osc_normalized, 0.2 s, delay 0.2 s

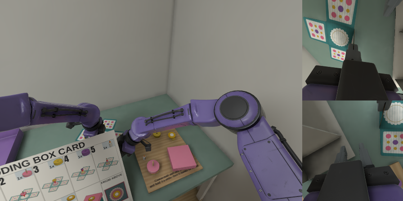R 514 93 57, 3 61 -79, 100 -5 0, 34. L 601 180 82, 23 4 -97, -95 24 -21, 1. Base. Camera 136 -13 640, 79 -12 -60, -15 -99 0

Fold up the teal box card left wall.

[0.000, 0.000, 0.000, 0.000, 0.000, 0.000, 0.27, -0.023, -0.062, 0.000, 0.001, 0.000, 0.296, 1.00, 0.000, 0.000, 0.000]
